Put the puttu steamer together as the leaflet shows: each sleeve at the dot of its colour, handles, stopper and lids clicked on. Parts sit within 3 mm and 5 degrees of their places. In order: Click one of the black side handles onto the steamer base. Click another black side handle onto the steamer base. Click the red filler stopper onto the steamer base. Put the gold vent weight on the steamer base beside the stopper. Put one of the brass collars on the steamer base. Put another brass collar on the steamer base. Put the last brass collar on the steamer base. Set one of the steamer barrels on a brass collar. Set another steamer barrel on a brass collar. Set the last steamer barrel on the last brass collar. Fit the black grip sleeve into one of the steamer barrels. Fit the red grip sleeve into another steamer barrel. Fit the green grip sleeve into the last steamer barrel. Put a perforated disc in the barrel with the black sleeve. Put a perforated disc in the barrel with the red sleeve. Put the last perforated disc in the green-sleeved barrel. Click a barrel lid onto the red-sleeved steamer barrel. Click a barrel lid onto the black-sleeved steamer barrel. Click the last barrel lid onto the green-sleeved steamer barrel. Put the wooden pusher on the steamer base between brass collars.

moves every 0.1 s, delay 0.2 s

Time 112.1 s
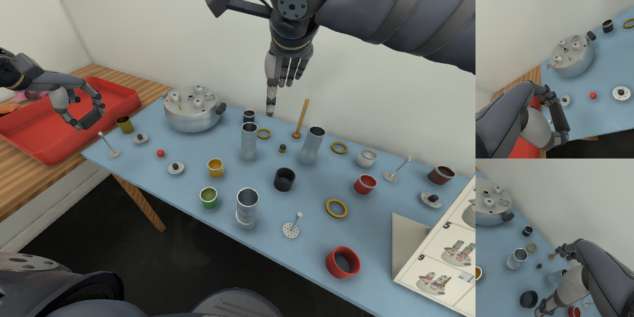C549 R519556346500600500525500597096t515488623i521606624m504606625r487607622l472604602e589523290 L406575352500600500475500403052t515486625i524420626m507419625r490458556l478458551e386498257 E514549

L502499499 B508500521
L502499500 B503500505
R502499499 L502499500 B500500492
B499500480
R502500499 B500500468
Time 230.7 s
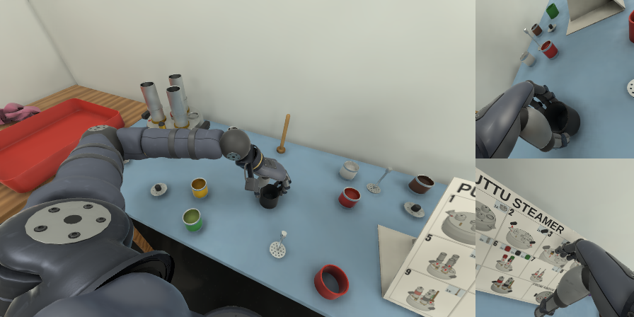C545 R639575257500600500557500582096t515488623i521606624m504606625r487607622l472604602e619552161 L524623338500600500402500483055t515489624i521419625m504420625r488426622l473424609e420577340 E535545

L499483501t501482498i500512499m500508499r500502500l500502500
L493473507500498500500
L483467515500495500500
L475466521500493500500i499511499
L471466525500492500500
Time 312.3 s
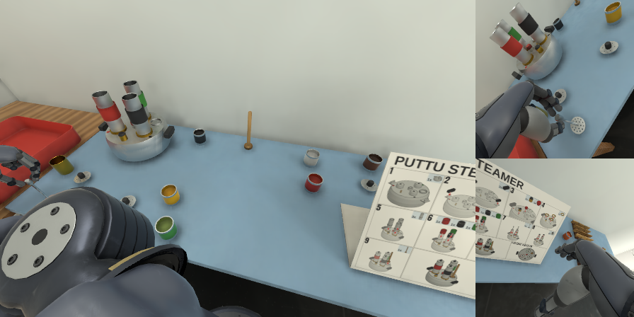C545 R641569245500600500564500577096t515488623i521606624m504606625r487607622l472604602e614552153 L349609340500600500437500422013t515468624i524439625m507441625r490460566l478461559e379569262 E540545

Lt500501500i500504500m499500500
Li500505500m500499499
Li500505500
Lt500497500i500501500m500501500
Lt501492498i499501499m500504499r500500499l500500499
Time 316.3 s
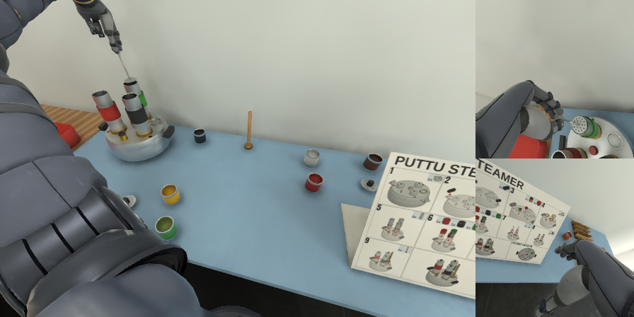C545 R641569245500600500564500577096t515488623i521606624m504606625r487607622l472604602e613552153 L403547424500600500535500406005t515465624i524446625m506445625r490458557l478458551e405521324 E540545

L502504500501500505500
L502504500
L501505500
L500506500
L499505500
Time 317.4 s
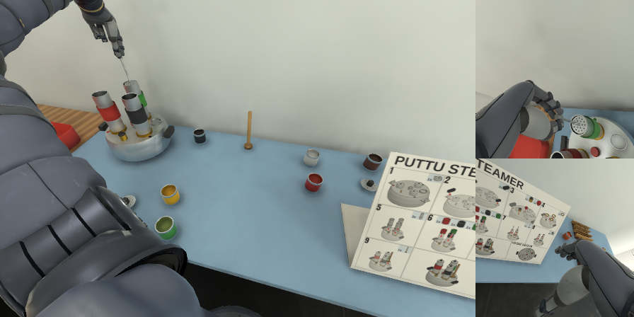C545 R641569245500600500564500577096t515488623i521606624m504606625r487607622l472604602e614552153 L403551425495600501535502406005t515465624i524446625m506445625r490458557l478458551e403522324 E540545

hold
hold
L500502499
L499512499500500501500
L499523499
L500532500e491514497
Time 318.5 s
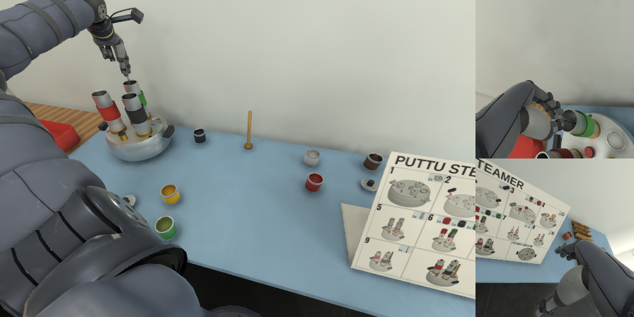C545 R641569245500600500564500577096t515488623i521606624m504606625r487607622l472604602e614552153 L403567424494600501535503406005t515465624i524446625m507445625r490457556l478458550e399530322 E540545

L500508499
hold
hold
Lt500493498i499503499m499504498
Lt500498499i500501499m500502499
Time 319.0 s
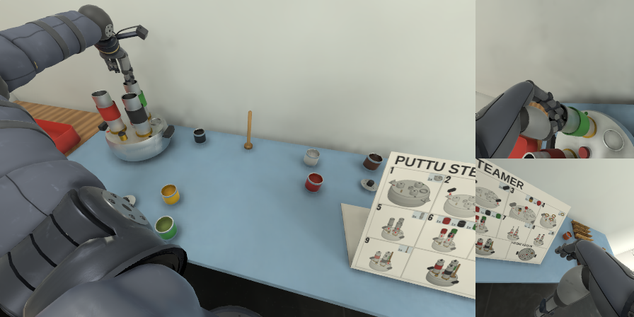C545 R641569245500600500564500577096t515488623i521606624m504606625r487607622l472604602e614552153 L403575424494600501535503406005t515465624i524446625m507445625r490457556l478458550e397533322 E540545

Lt500501500i500499500m500499500
Lt500502500i500498500m500498500
Lt500503500i500496500m500496500
hold
Lt500504500
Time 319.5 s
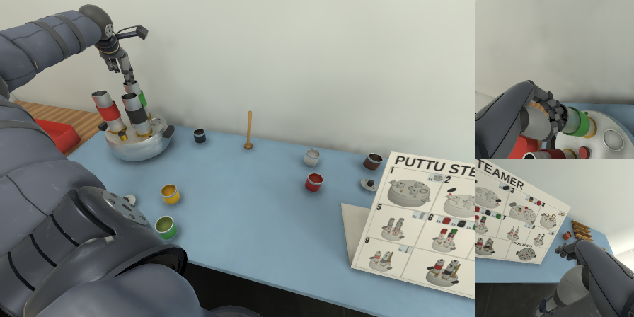C545 R641569245500600500564500577096t515488623i521606624m504606625r487607622l472604602e614552153 L403574424494600501535503406007t515466624i524444625m506444625r490457556l478458550e397533322 E540545

Lm501497501
L500498500t500505501m501496501
L500489500
L499478497t500506501
L492474485500505500500t500501500i500498500m500498500r500501501l500501501e494484484
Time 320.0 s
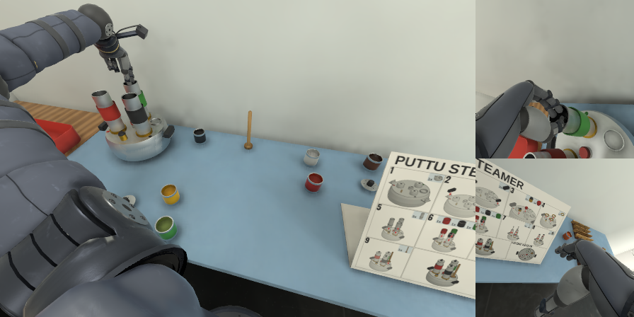C545 R641569245500600500564500577096t515488623i521606624m504606625r487607622l472604602e614552153 L403574424494600501535503406011t515467624i524441625m507441625r490457556l478458550e397533322 E540545

L482477472500510499500t500497500m499500500r500501502l501503503e484484469
L474485461500514499500r500502506l500501504e477490457
L471495455500516498500t500497500r500501504l501502504e476495453
L471504454499516498500r500503504l501501505
L472509455499516499500r500501505l501501504
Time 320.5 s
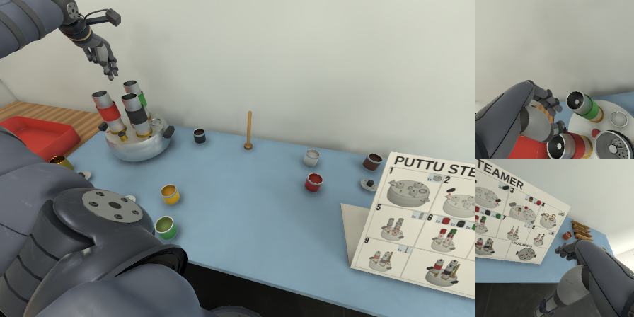C545 R641569245500600500564500577096t515488623i521606624m504606625r487607622l472604602e614552153 L395564412495600502520503402014t515468624i524439625m506439625r490459560l478460554e392527311 E540545

L473514456499516499500l500500503
L472517457498516499500r500499503l500500502
L473521459498515499500
L475525461499514499500r500500501
L477530463499513499500
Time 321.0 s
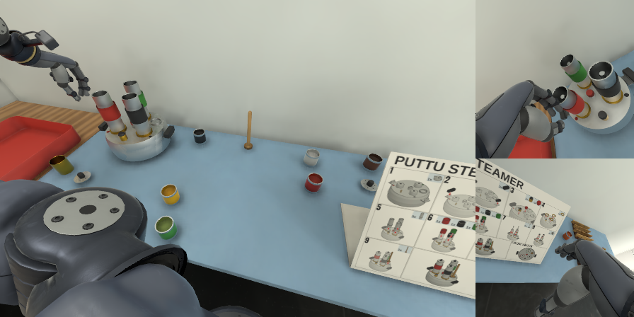C545 R641569245500600500564500577096t515488623i521606624m504606625r487607622l472604602e614552153 L380570388498600502490501400013t515468624i524439625m506439625r490460565l478461559e381532286 E540545

L478535466499513499500
L481539470499511499500
L483543474499510500500
L486546478499508500500
L489548483499506500500e499520493
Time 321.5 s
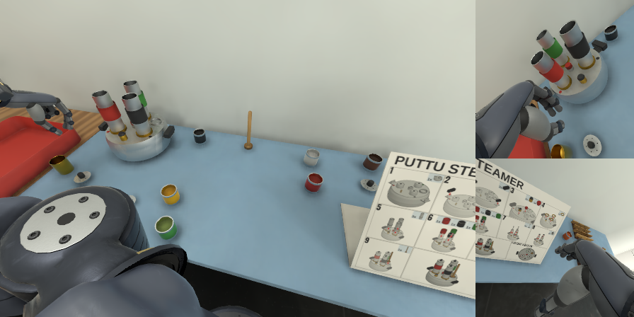C545 R641569245500600500564500577096t515488623i521606624m504606625r487607622l472604602e614552153 L368589369500600501468501405013t515468624i524439625m506439625r490460566l478461559e378545272 E540545

L492549488499504500500e499514496
L495547492499503500500
L497538495500502500500
L499527498
L499515499
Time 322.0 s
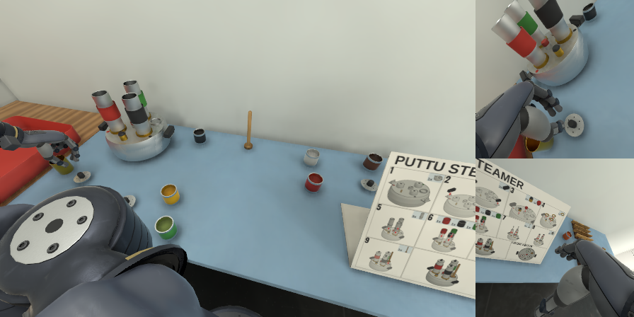C545 R641569245500600500564500577096t515488623i521606624m504606625r487607622l472604602e614552153 L364614362500600500459500409013t515468624i524439625m506439625r490460566l478461559e377556268 E540545

hold
hold
hold
Lt500503500i500496500m500496500
Lt500509500i500491500m500491500
hold
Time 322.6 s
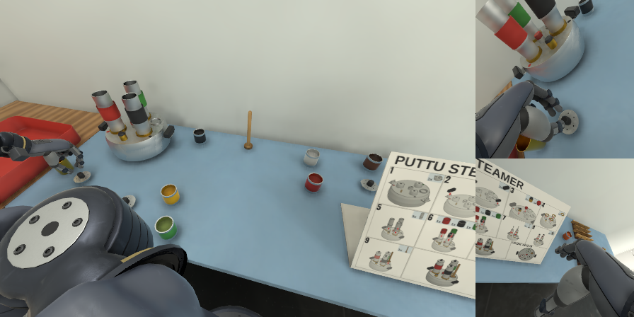C545 R641569245500600500564500577096t515488623i521606624m504606625r487607622l472604602e614552153 L363620361500600500459500409013t515468624i524439625m506439625r490460566l478461559e377560268 E540545

hold
hold
hold
L500501500
L500509501
L500517501
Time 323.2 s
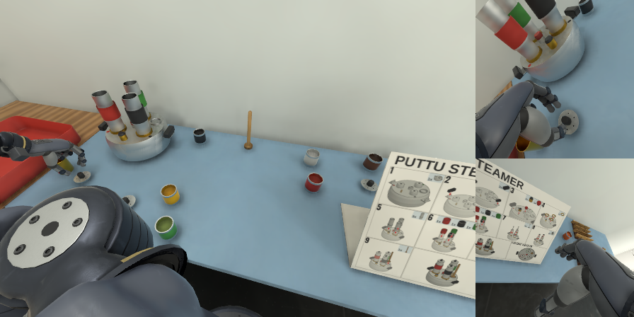C545 R641569245500600500564500577096t515488623i521606624m504606625r487607622l472604602e614552153 L363620361500600500459500409031t515476624i524430625m506431625r490460566l478461559e377560268 E540545

L499520501
L499518500
L500511500
hold
hold
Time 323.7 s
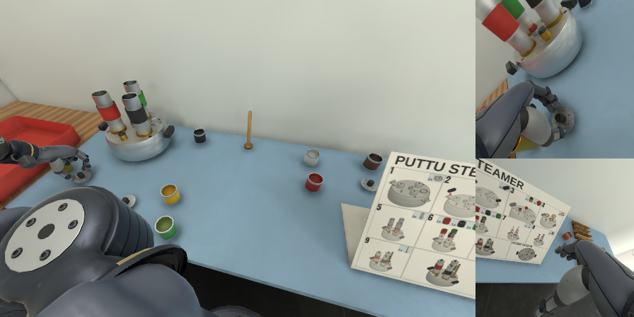C545 R641569245500600500564500577096t515488623i521606624m504606625r487607622l472604602e614552153 L363628362500600500459500409031t515476624i524430625m506431625r490460566l478461559e378564269 E540545

hold
Lt500496500i500503500m500504500
Lt500494500i500504500m500505500
Li500504500m500505500
Lt500495500i500504500m500505500
Lt500496500i500504500m500505500
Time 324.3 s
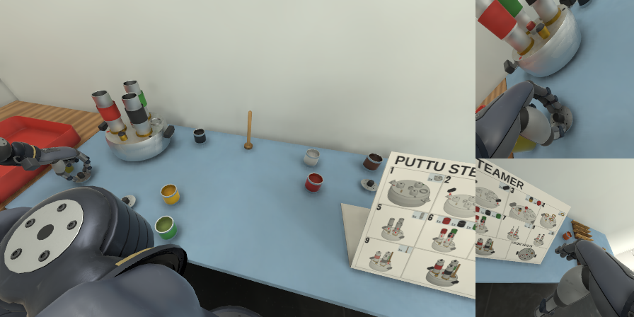C545 R641569245500600500564500577096t515488623i521606624m504606625r487607622l472604602e614552153 L363628362500600500459500409025t515473624i524433625m506433625r490460566l478461559e378564269 E540545

Lt500496500i500505500m500505500
Lt500496500i500505500m500505500
Lt500501500i500505500m500503500
Lt500501500i500505500m500500499
Lt500498499i500501500m500502499
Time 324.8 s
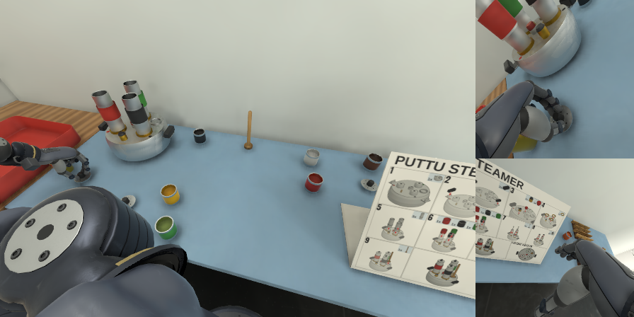C545 R641569245500600500564500577096t515488623i521606624m504606625r487607622l472604602e614552153 L363628362500600500459500409014t515468625i524439625m506440626r490460566l478461559e378564269 E540545

Lt500492498m500503498r500500499
Lt501488497i499502499m500505498r500500497l501499498
L500499500
L500489500t501491498i499504499r500500497l501499497
L500476501i499504498m499505498r500500497
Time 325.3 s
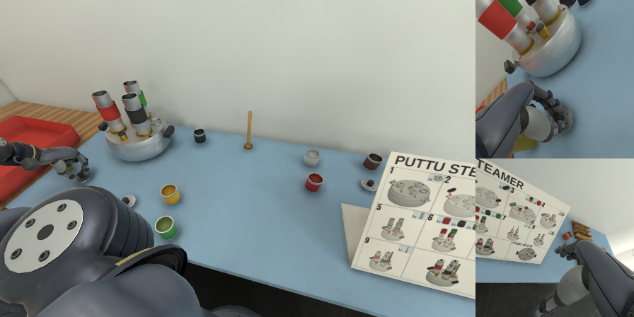C545 R641569245500600500564500577096t515488623i521606624m504606625r487607622l472604602e614552153 L363628362500600500459500409011t515467624i524441626m506441625r490460565l479461559e378564269 E540545

L502463503t500492498l500500498
L504453506r500500497l500500498
L506449511
L508448515r500499497l500499498e500473510
L510450519t500490497m500506498l500499498
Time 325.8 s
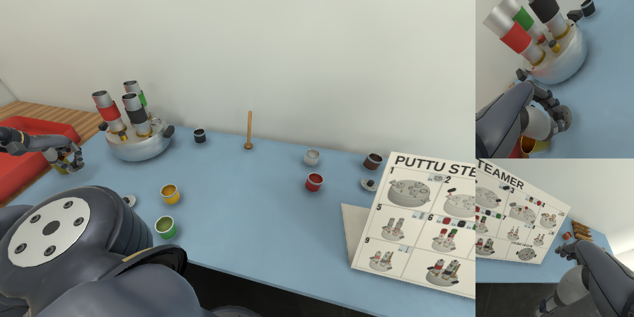C545 R641569245500600500564500577096t515488623i521606624m504606625r487607622l472604602e614552153 L364614363500600500459500409011t515467624i524441625m506441625r490460561l479460555e377557269 E540545

L512452523t500492497m500505498r500499498l500499498
L514454526r500499498l500499498
L515455529t500492498
L516458532r499499499
L518460534
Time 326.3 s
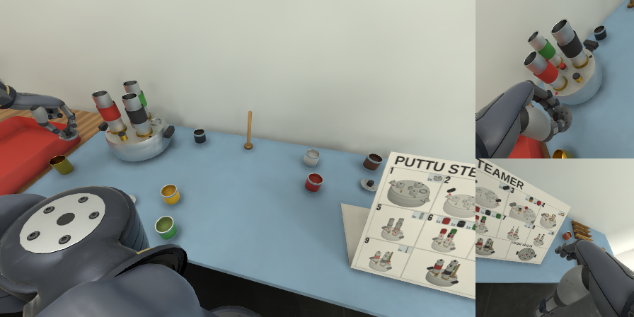C545 R641569245500600500564500577096t515488623i521606624m504606625r487607622l472604602e614552153 L369587374500600500459500409011t515467624i524441625m506442625r490459557l478459552e378545278 E540545

L519463536r500499499
L520467538
L521476540t500490497
L521486540t500489497i499504499m500506498
L515502527t500488497i499505499
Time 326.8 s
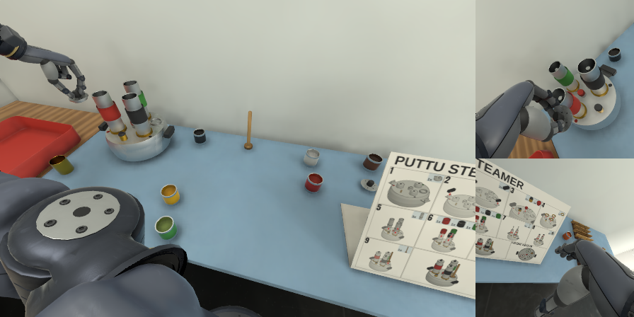C545 R641569245500600500564500577096t515488623i521606624m504606625r487607622l472604602e614552153 L379566392500600500459500409011t515467624i524441625m506442625r490458556l478458551e383538298 E540545

L506515511
L501513502m500507497r499499500
Lt499491497m500506497
Lt499493498i500504499m500505498
hold
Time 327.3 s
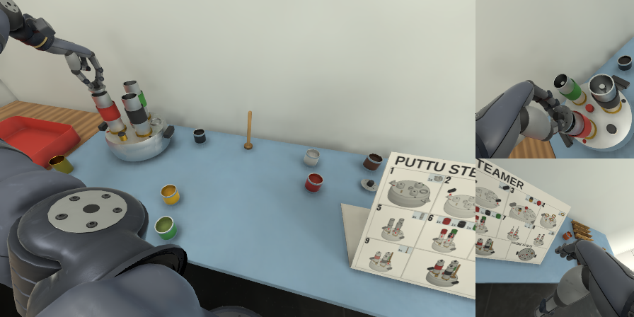C545 R641569245500600500564500577096t515488623i521606624m504606625r487607622l472604602e614552153 L386567404500600500459500409010t515466625i524441625m506441626r490457556l478458551e387540309 E540545

hold
Li499503499
L499500499
L499503499
L500505499500500501500
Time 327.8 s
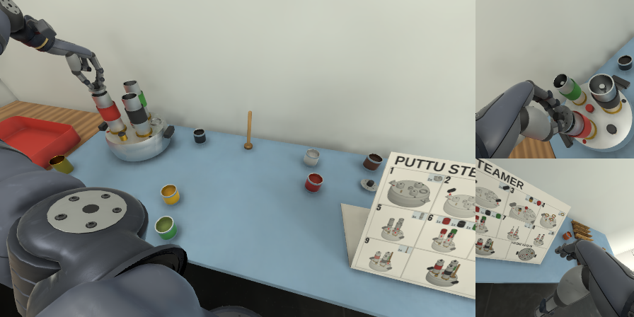C545 R641569245500600500564500577096t515488623i521606624m504606625r487607622l472604602e614552153 L386567404500600500459500409011t515467625i524441625m506441626r490457556l478458551e387540309 E540545

L500506499
L500506499
L500505500501501501500
L500505500
L500505500500500500500
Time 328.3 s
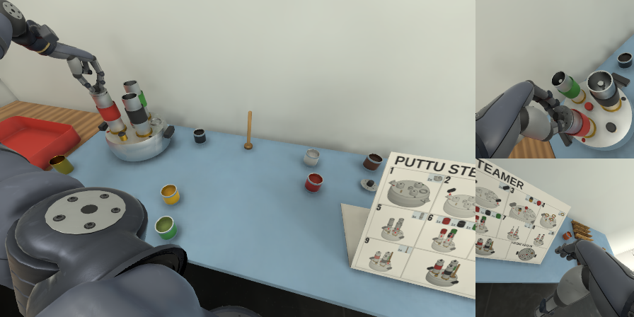C545 R641569245500600500564500577096t515488623i521606624m504606625r487607622l472604602e614552153 L385570404499600500459500409011t515467625i524441625m506441626r490457556l478458551e386540308 E540545

L500506499t500491498
L500508500t500490497i499504498m500506497
L499510500t501489496
L499512501i499504498m500507497
L499514501t501489497
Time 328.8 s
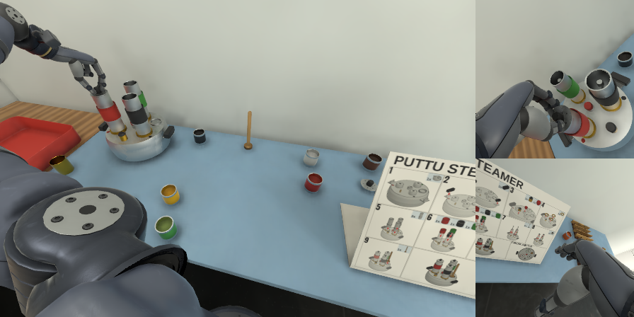C545 R641569245500600500564500577096t515488623i521606624m504606625r487607622l472604602e613552153 L385571404499600502459501409010t514467625i524442625m506442625r490457556l478458551e385540307 E540545

L499516501
L499502502499500500500t502489497i499505499m500507498
hold
hold
hold
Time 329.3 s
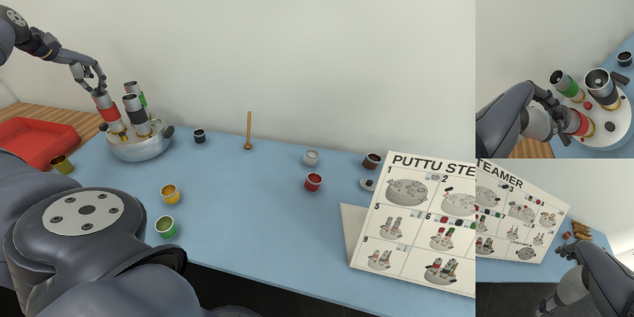C545 R641570245500600500564500577096t515488623i521606624m504606625r487607622l472604602e613552154 L385571404499600501459501409010t515466624i524441625m506441625r490457556l478458551e385541308 E540545

hold
hold
L499500501
L500497500
L500497500t500490497i499504499m499505498
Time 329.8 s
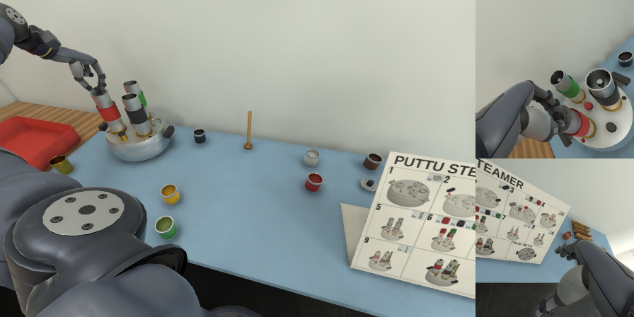C545 R641569245500600500564500577096t515488623i521606624m504606625r487607622l472604602e613552153 L385572404499600501459501409010t515467624i524441625m507442625r490457556l478458551e386541307 E540545

Lt499492498i499503499m499504498
Lt499490498i499504499m500505498
Lt500489497i499505498
Lt500488496m500506497
hold
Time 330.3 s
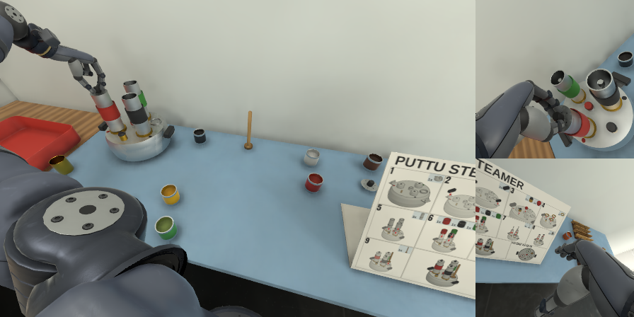C545 R641569245500600500564500577096t515488623i521606624m504606625r487607622l472604602e614552153 L385571404499600501459501409011t515467624i524441625m506441626r490457556l478458551e386540307 E540545

Lt500492498i499504499m500505498
L500500499t500498500i500501500m500501500
Lt500501500i500499500m500499500
Lt500502500i500498500m500498500
L500500500t500503500i500496500m500496500
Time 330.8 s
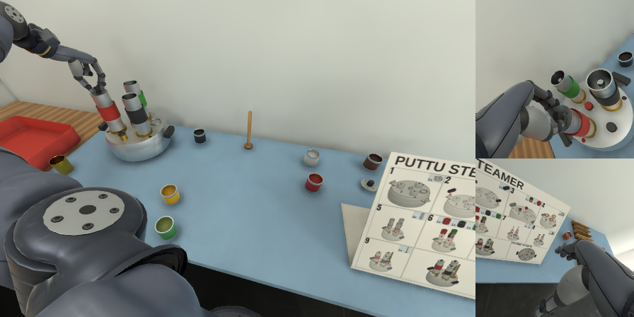C545 R641569245500600500564500577096t515488623i521606624m504606625r487607622l472604602e614552153 L385571404499600501459501409011t515467625i524441625m506441626r490457556l478458551e386540307 E540545

Lt500504500i500495500m500495500
Lt500506500i500493500m500492500r500500503l500501504
Lr500502506l500501503
Lm500497500r501504505l501502506
Lr500502505
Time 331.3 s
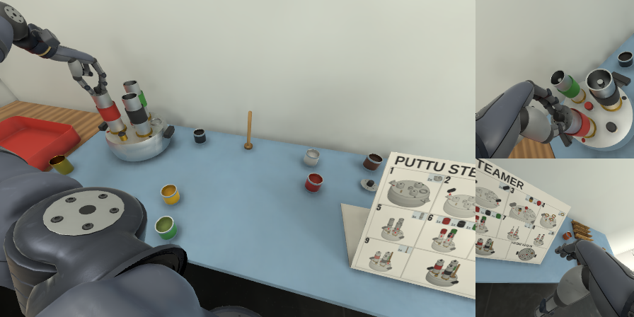C545 R641569245500600500564500577096t515488623i521606624m504606625r487607622l472604602e614552153 L385571404499600501459501409022t515472625i524435625m506435626r490457557l478459552e386540307 E540545

L500497500r500499503l500500503
L500486500r500499503l500500502
L502478496499502500500r500500502
L508483481499507500500
L514495466500511500500r500501501l501500501
